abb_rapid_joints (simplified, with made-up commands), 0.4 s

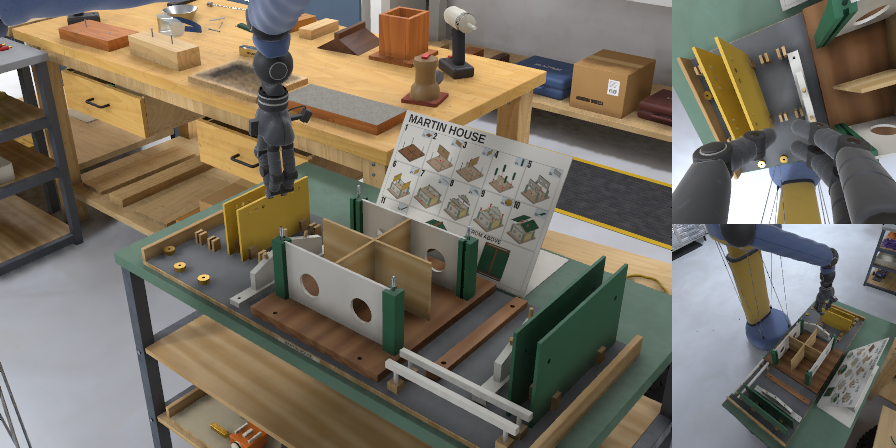R joints 96 31 -121 99 -57 3 -97, 761 -138 210, -1 10 -99, -28 -96 -10, 18, tips 0 -21 177, 15 19 179, -15 20 179. Torso joints 891. Base. Camera -176 -1377 968, 58 65 -49, 73 -68 -3
MoveAbsJ [96.1,31.1,-120.8,99.2,-56.7,3.2,-97.0], v10, fine, tool0;
g_MoveTo 18.1;
Set_thumb [0.0,-21.1,176.9];
Set_index [15.2,19.2,178.5];
Set_middle [-15.2,19.7,178.5];
Set_torso [890.7];
Set_base [0.0,0.0,0.0];

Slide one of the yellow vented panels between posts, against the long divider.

MoveAbsJ [94.4,25.8,-121.6,94.6,-53.1,4.9,-111.7], v200, fine, tool0;
g_MoveTo 18.0;
Set_thumb [0.0,-21.2,176.9];
Set_index [15.2,18.9,178.5];
Set_middle [-15.2,19.8,178.5];
Set_torso [892.9];
